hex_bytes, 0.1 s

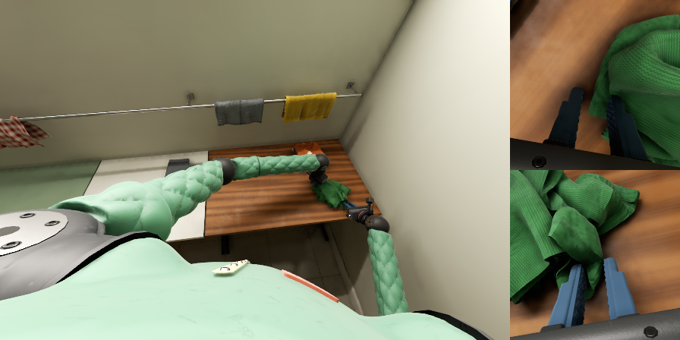R 509 874 400, -8 64 76, 99 0 11, 20. L 357 880 542, 14 99 2, 56 -6 -83, 25. Base. Camera 896, 0 81 59, 100 0 0

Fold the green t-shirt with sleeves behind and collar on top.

800800800800800800D28800800800800800800C4D800800800
